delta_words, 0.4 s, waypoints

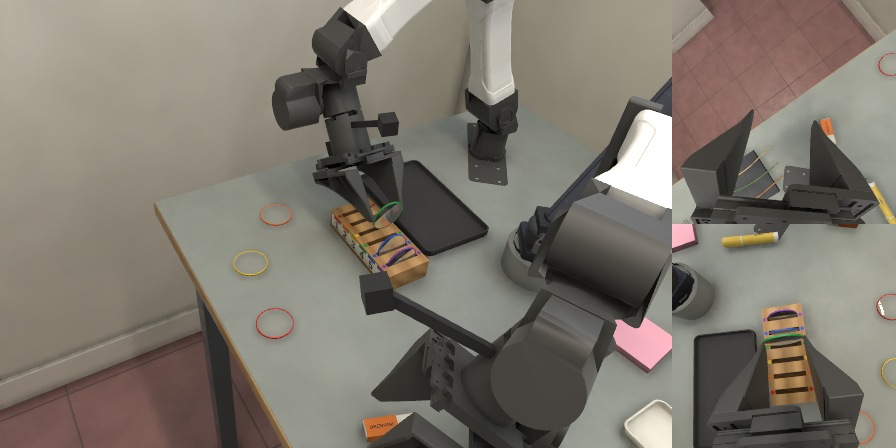R 102 534 638, 31 79 -53, -84 -3 -54, 49. L 65 464 267, -52 85 -10, 23 25 94, 75. Camera 621, 4 66 75, 100 -6 0

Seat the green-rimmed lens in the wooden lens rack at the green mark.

R right 1 down 14 away 2 cw 1 tipright 2 close 3 L right 0
